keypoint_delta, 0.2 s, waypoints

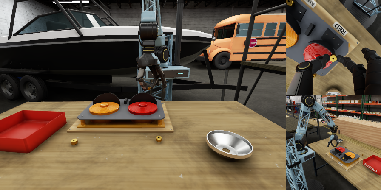R 29 199 767, 0 100 -1, 82 1 58, 17, tips 0 -22 175, 30 95 176, 0 18 177, -30 94 176. Base. Camera 341, 0 31 95, 100 1 0

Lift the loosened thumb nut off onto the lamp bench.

R532501454512500507487500490t500512496i500500500m500483493r500500500 B500500500
